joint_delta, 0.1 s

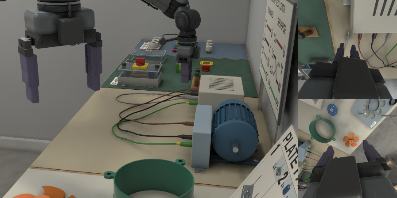R joints -12 -8 13 122 -17 -108 26, 340 -280 304, 0 0 -100, -42 -91 0, 94. L joints -22 19 34 74 -50 -53 25, 196 533 80, 2 0 -100, 15 -99 0, 23. Torso joints 786. Base. Camera 754 -745 513, -46 82 -35, 87 49 1

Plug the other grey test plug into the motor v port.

L514513465444550535460500 B500500500
